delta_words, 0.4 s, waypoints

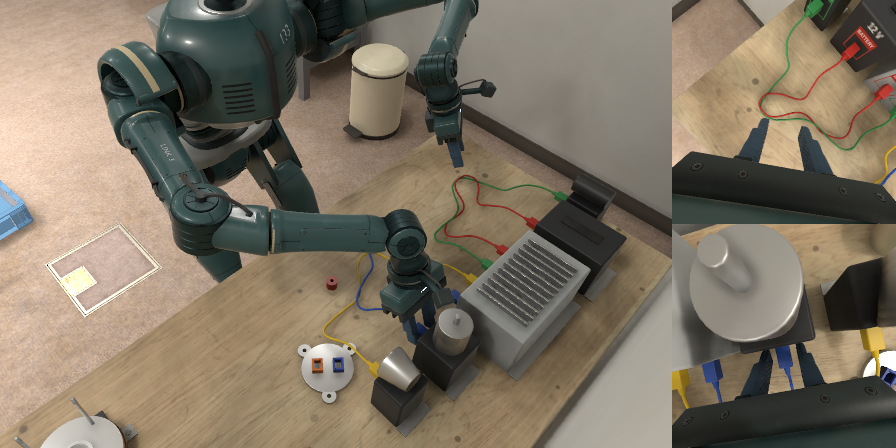R 168 821 477, 24 94 -24, -72 1 -70, 34. L 279 758 866, 37 93 -8, -18 -1 -98, 42. Base. Camera 1653, 2 75 66, 100 -2 0

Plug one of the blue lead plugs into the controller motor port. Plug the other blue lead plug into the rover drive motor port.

R left 17 up 38 away 18 open 15 B500500500
